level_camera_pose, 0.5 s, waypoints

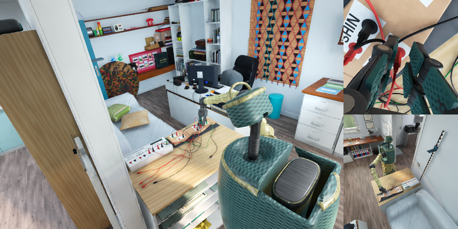R 166 1052 1658, -17 96 -21, 81 2 -58, 18. Base. Camera 1954, -6 48 88, 99 13 0
R541763665483596479581502442018 B500500500

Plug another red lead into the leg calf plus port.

R542763665483596479581502442000
